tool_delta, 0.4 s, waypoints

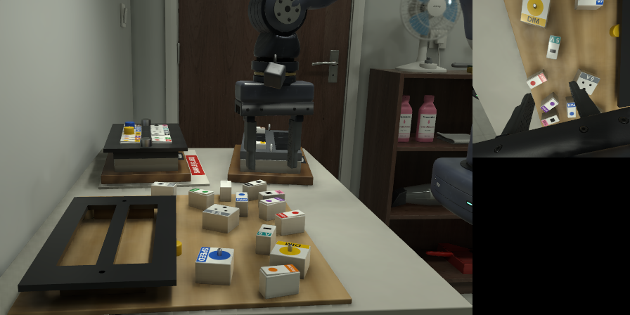R 59 178 732, 1 100 0, -98 1 -21, 56. Base. Camera 308, 1 23 97, 100 -2 0

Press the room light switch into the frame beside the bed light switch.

R656533512499500487500 B500500500
